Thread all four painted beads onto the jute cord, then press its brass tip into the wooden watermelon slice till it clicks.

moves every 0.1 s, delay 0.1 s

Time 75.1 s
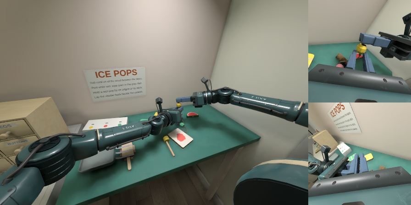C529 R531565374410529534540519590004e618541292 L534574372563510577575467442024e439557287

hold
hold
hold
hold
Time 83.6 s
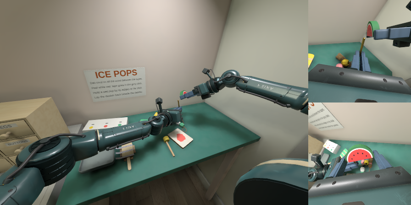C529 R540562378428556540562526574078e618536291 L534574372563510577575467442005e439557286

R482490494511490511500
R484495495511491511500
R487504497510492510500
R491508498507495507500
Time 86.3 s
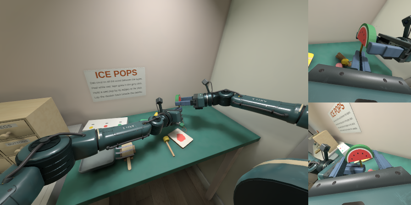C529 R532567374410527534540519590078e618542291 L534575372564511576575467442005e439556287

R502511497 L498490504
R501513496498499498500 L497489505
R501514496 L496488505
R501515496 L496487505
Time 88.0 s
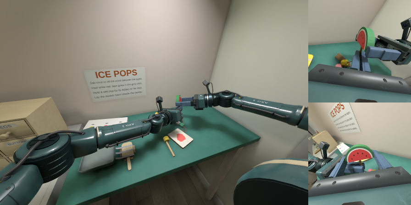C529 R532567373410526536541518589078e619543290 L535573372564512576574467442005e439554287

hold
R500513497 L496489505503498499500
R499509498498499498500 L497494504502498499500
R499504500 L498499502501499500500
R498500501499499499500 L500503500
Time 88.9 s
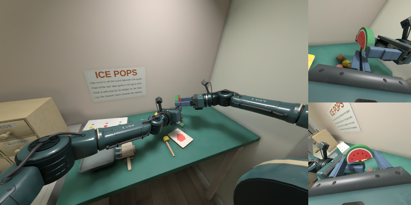C529 R531567374410528534540519590078e618541291 L534574372563511577575468443005e439556287

hold
L500500500500500500500
hold
R500499500
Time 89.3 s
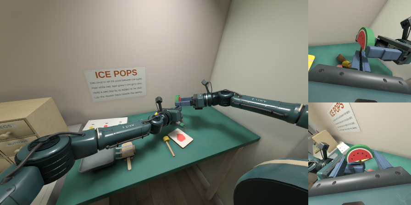C529 R531567374410528535540519589078e618542291 L534573373563510577575468442005e439556287

hold
L500500500
hold
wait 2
L500500500500500500516
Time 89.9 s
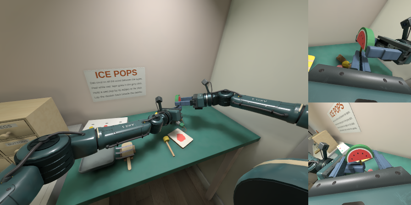C529 R531567374410527535541519589078e618542291 L534573373563510577575468442005e439555287

hold
hold
hold
hold
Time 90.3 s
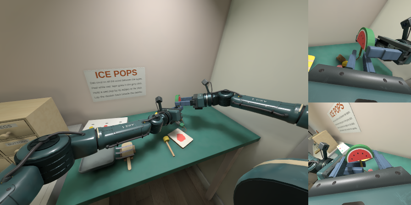C529 R531567374410527535541519589078e618542291 L534573373563510577575468442021e439555287

L498502496
R501501501499500499500 L495503491499500500500
R503503501497502497500 L489501484
R507506502495504494500 L483496479
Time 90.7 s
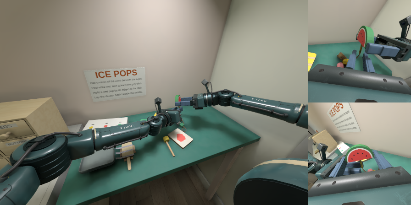C529 R532567374411529535541520589078e618542291 L532574370563511577575467443021e437555287

R510509502492506491500 L479489475
R512511503489508489500 L477482473
R514512504488509488500 L480480476
R515512504488509488500 L484484481
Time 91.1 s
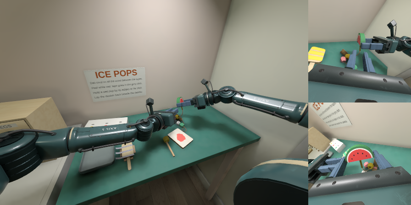C529 R536571375419545538553525581078e619542290 L523568359563511577575468443021e424550285

R516513504488509487500 L491490489
R515513503488509487500 L496496496
R515513503488509488500
R515512502488509488500
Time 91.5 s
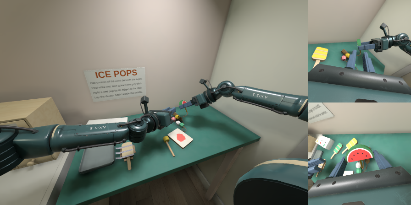C529 R543577376435566538568527568078e618538291 L520564355563511577575467443021e418546283

R515512502488509487500e492483509
R515512502488509487500
R516513502488509488500
R515512501488509488500
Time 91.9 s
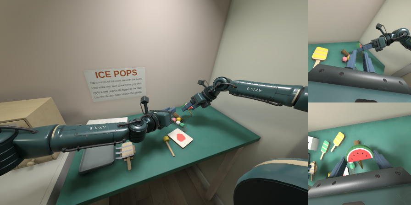C529 R550582377454583532581524554078e614531295 L520564355563511577575467443021e418546283

R515513501488509488500
R515512501488508488500
R516512501488508487500
R516512501488509487500
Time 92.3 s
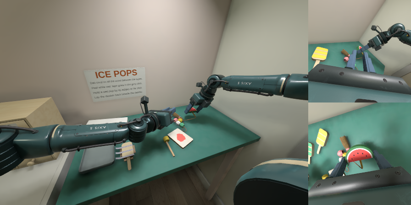C529 R557587378474594521591517539078e608522301 L520564355563511577575467443021e418546283

R515512501488509488500
R515512500489508488500
R513512500491507490500
R509512500493505492500
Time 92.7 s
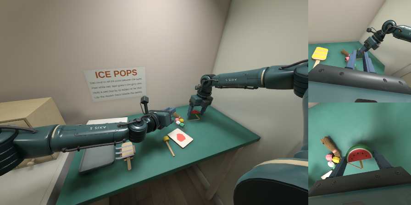C529 R563592378493600506597505525078e598516308 L520564355563511577575467443021e418546283

R505513500495503495500
R502514500
R501512500
R501508500
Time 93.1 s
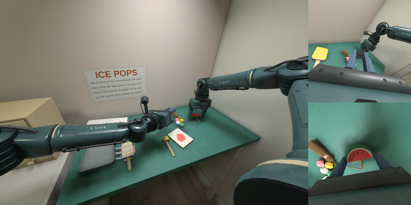C529 R565598378500600500598500520078e592516313 L520564355563511577575467443021e418546283

R500505500
R500502500
hold
hold
R500499500500501500516
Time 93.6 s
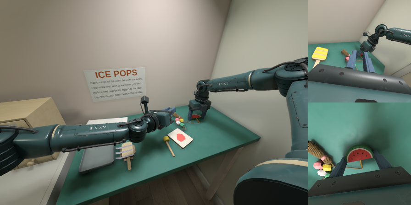C529 R566600378499600501598500521078e592517313 L520564355563511577575467442021e418546283

hold
R500500500
hold
hold
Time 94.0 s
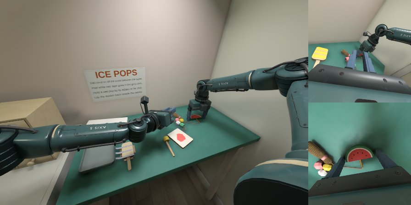C529 R566600378499600501598500520094e592517313 L520564355563511577575467443021e418546283

R500495500
R500486500
R500474500
R500464500
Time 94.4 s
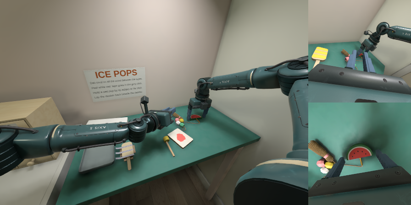C529 R566596378499600501598500520094e592516312 L520564355563511577575467443021e418546283

R500464500
R500471500e501493495
R500482500
hold
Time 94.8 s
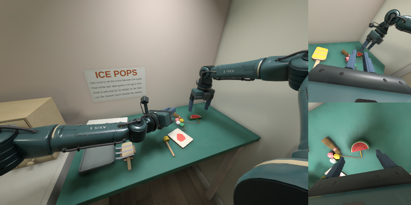C529 R566582378499600501598501520094e593511310 L520564355563511577575467443021e418546283

R500499500
hold
hold
hold
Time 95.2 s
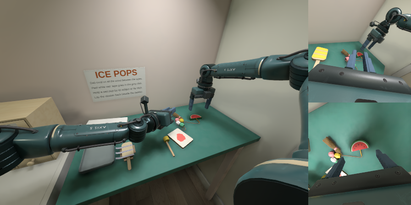C529 R566581378499600500598501520094e593511309 L520564355563511577575467443021e418546283

hold
hold
hold
hold
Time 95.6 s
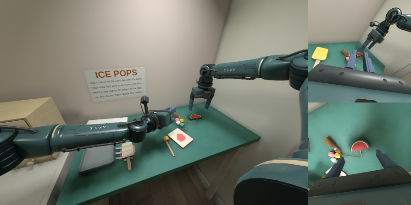C529 R566581378499600500598501520094e593511309 L520564355563511577575467443021e418546283

done
